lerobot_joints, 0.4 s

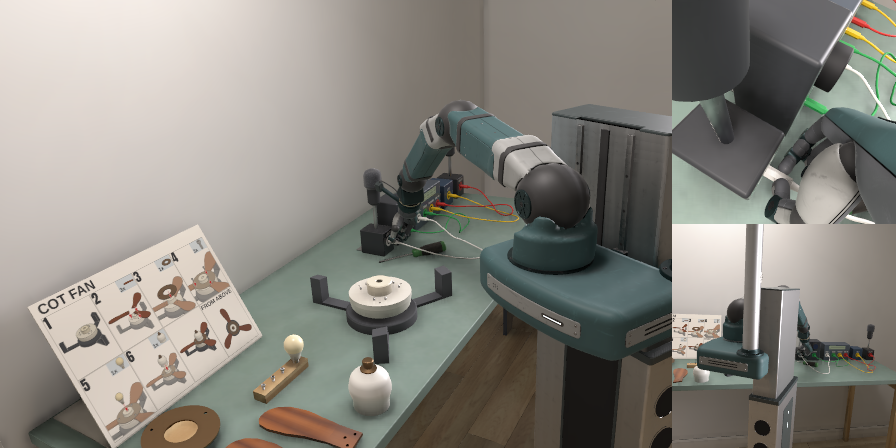R joints 101 73 58 27 57, -38 -707 33, 50 -10 -86, -78 -49 -39, 1, tips 16 34 107, 18 56 109, 7 45 62. Torso joints 707. Base. Camera 760 698 746, -38 -85 -37, -89 44 -10
{"j1.pos": 100.9, "j2.pos": 72.9, "j3.pos": 57.6, "j4.pos": 27.2, "j5.pos": 57.2, "grip.pos": 1, "thumb_x.pos": 15.9, "thumb_y.pos": 34.3, "thumb_z.pos": 106.8, "index_x.pos": 18.4, "index_y.pos": 55.6, "index_z.pos": 109.2, "middle_x.pos": 6.5, "middle_y.pos": 45.5, "middle_z.pos": 62.4, "t1.pos": 707.0, "forward.pos": 0.0, "left.pos": 0.0, "turn_left.pos": 0.0}

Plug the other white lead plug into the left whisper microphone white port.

{"j1.pos": 102.8, "j2.pos": 65.6, "j3.pos": 66.5, "j4.pos": 25.6, "j5.pos": 57.3, "grip.pos": 17, "thumb_x.pos": 16.2, "thumb_y.pos": 24.6, "thumb_z.pos": 106.5, "index_x.pos": 17.3, "index_y.pos": 68.9, "index_z.pos": 108.0, "middle_x.pos": 6.5, "middle_y.pos": 44.5, "middle_z.pos": 67.4, "t1.pos": 707.1, "forward.pos": 0.0, "left.pos": 0.0, "turn_left.pos": 0.0}
